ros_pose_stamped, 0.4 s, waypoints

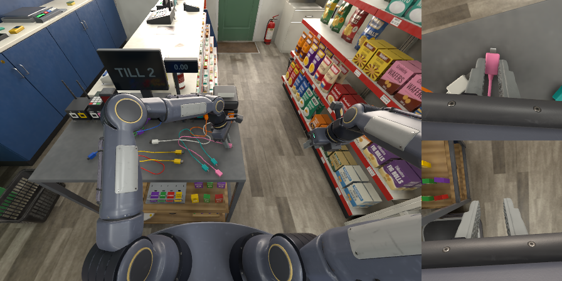R 415 -383 1010, 34 0 -94, 1 -100 0, 31. L 509 -81 896, -12 -32 -94, -94 34 0, 17. Base. Head 0 52. Camera 48 -1 1506, 62 0 -79, 0 -100 0
right_pose: {position: {x: 0.4148, y: -0.3833, z: 1.0102}, orientation: {x: -0.985, y: -0.004, z: -0.174, w: 0.002}}
right_gripper: {position: 0.0310}
left_pose: {position: {x: 0.5092, y: -0.0805, z: 0.8963}, orientation: {x: 0.566, y: -0.806, z: 0.099, w: 0.143}}
left_gripper: {position: 0.0167}
base: {forward: 0.0000, left: 0.0000, turn_left: 0.000}
head: {pan: -0.002, tilt: 0.902}

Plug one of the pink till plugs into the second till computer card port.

right_pose: {position: {x: 0.4148, y: -0.3834, z: 1.0101}, orientation: {x: -0.985, y: -0.004, z: -0.174, w: 0.001}}
left_pose: {position: {x: 0.5134, y: -0.0634, z: 0.9541}, orientation: {x: 0.594, y: -0.786, z: 0.104, w: 0.140}}
left_gripper: {position: 0.0000}
base: {forward: 0.0001, left: 0.0000, turn_left: 0.000}
head: {pan: -0.003, tilt: 0.899}
